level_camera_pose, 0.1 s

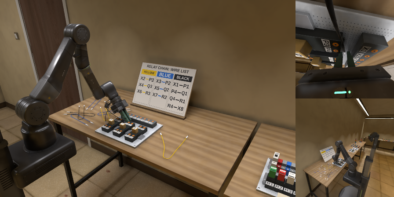R -150 645 1192, 49 80 -35, 41 14 90, 13. Base. Camera 677, -2 39 92, 100 5 0
R463661548549580465541514590013 B500500500

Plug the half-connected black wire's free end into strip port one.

R463662548
